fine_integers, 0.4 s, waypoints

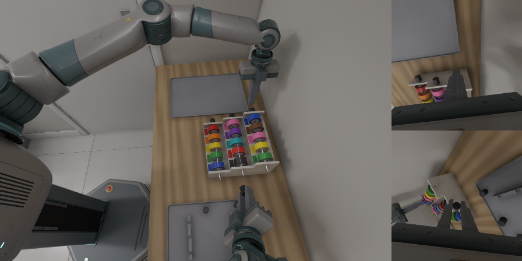R 696 133 931, 11 72 -69, -51 -55 -66, 21. L 725 505 927, 3 -20 -98, 98 18 -1, 0. Base. Camera 575 7 1556, -8 47 -88, 99 11 -3
69640,13262,93052,-22323,6695,1428,2068,72452,50517,92734,19065,22938,-2053,0,0,0,0

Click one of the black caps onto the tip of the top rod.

76634,16512,92912,-18871,6822,3211,12,72431,50518,92740,19062,22939,-2044,0,6,-17,1
